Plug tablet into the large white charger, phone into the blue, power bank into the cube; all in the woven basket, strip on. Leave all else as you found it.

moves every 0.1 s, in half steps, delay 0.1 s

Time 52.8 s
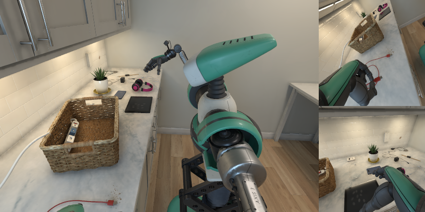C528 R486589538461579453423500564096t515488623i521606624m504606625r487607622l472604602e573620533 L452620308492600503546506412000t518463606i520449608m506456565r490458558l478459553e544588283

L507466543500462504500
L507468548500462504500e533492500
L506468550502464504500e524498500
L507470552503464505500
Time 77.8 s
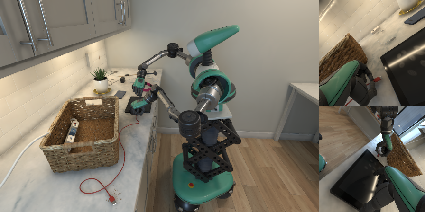C528 R464641548486599496497495400069t515490624i516604624m506544574r490540566l479539560e526571630 L462644487484599499598516506000t518463606i520449608m506456567r490459560l479460555e531608412

R500518500
hold
R501512502
hold
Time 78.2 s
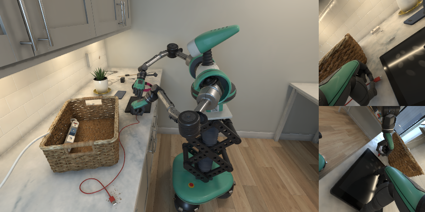C528 R464643547486599497497496400071t514488623i516604624m506544574r490540566l479539560e525571629 L462644487484599499598516506000t518463606i520449608m506456567r490459560l479460555e531608412

Rt502502501
R499510503
Rt502503501
L497500503
Rt502503501
hold
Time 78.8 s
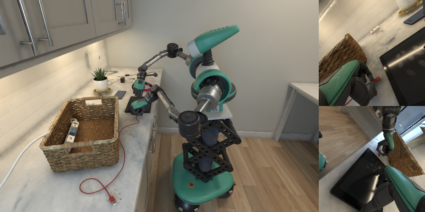C528 R464643547486599497497497400070t514488623i516604624m506544574r490540566l479539560e525571629 L462644488484599499598516506000t518463606i520449608m506456567r490459560l479460555e530609412

hold
Rt502503501
Rt502504501
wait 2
R501516502
R500520500496500500500
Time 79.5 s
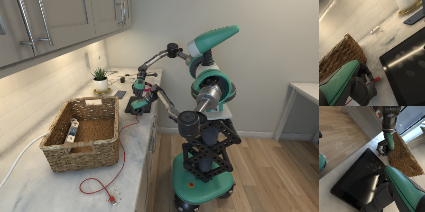C528 R464643548486599497497497400070t515489623i516604624m506544574r490540566l479539560e525571629 L462644488484599499598516506000t518463606i520449608m506456567r490459560l479460555e530609412

R500520500
R499520503t503506502
Rt504507502
Rt504508502
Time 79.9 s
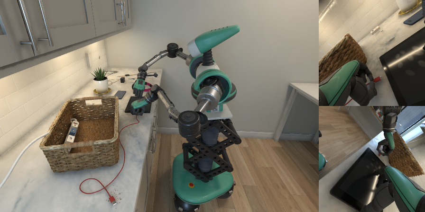C528 R464643547485599498496497400072t514487623i516604624m506544574r490540566l479539560e525571628 L462644488484599499598516506000t518463606i520449608m506456567r490459560l479460555e530609412

Rt504508502
hold
Rt504507501i500499500
Rt503506501i499499500
hold
Rt503504501
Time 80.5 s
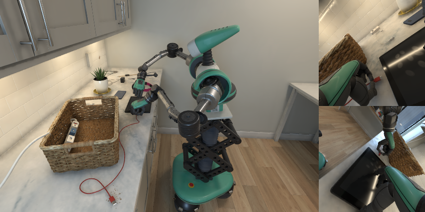C528 R464643548485599498497498400069t515489623i515604624m506544574r490540566l479539560e525571628 L462644488484599499598516506000t518463606i520449608m506456567r490459560l479460555e530609412

Rt504505501
Ri500499500
Rt504506502
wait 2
Ri501498501
Rt504506501i501496501
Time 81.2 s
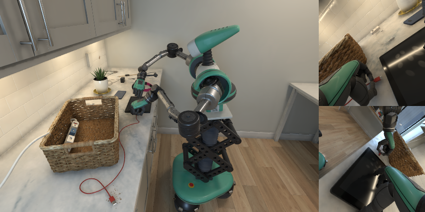C528 R464643547485599498497497400071t515487622i515603624m506544574r490540566l479539560e525571628 L462644488484599499598516506000t518463606i520449608m506456567r490459560l479460555e530609412

Ri501495501
Ri500495501
Ri501494502
Rt503505502i500493502
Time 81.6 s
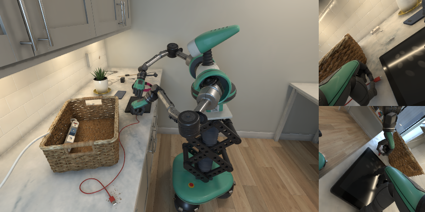C528 R464643548485599498497497400068t515489622i515601624m506544574r490540566l479539560e525571629 L462644488484599499598516506000t518463606i520449608m506456567r490459560l479460555e530609412

R502520499i500492502
Rt503506502i501492502
Ri501492502
Rt503507501
hold
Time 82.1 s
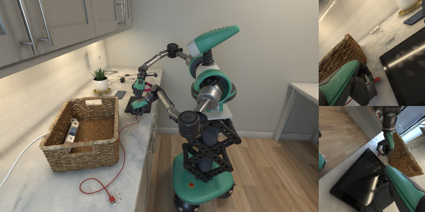C528 R464643547485599497497496400069t515487622i515598626m506544574r490540566l479539560e525571629 L462644488484599499598516506000t518463606i520449608m506456567r490459560l479460555e531609412

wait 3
Rt504505501
Ri502494501
hold
hold
Rt503505501
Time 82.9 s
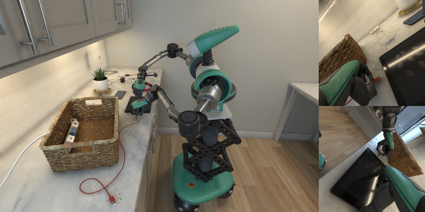C528 R464643548485599497497496400067t515489622i515597626m506544574r490540566l479539560e525571629 L462644488484599499598516506000t518463606i520449608m506456567r490459560l479460555e530609412

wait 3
Ri501493502
hold
hold
Ri501494501
Ri501495501
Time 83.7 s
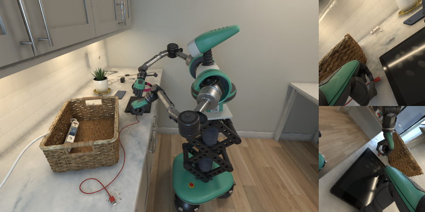C528 R464643548485599497497496400066t515489622i515597626m506544574r490540566l479539560e525571629 L462644488484599499598516506000t518463606i520449608m506456567r490459560l479460555e530609412

Ri501496501
hold
Ri501497501
Ri501498500
Ri501499500
Ri501500500
Ri501503499
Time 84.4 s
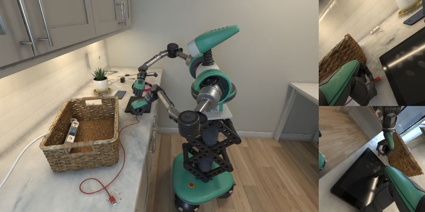C528 R464643548485599497497496400066t515489622i516596627m506544574r490540566l479539560e525571629 L462644488484599499598516506000t518463606i520449608m506456567r490459560l479460555e530609412

Ri501505499
Ri501506498
Ri500507498
Ri500507498
Ri500507497
